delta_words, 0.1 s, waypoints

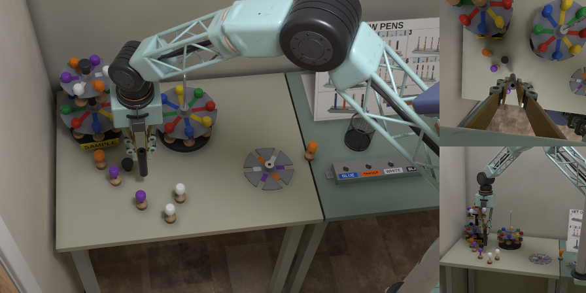R -150 1338 900, -1 100 0, 99 0 15, 22. Camera 2296, 4 82 57, 100 -5 0

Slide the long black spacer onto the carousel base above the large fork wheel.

R right 6 up 30 away 11 tipaway 0 close 2
